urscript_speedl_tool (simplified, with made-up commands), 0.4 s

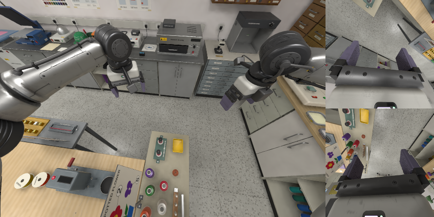R 269 307 242, 0 100 0, 96 0 28, 94. L -131 314 308, 0 100 0, -96 0 -29, 94. Base. Head -17 55. Camera 909, 0 82 57, 100 0 0

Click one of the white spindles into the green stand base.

right: speedl(in_tool([0.000, 0.000, 0.000, 0.00, 0.00, 0.00]), a=5)
right: rq_move(0)
left: speedl(in_tool([0.000, 0.000, 0.000, 0.00, 0.00, 0.00]), a=5)
left: rq_move(0)
set_base([-0.106, -0.240, 0.438])
set_head([0.00, 0.00])
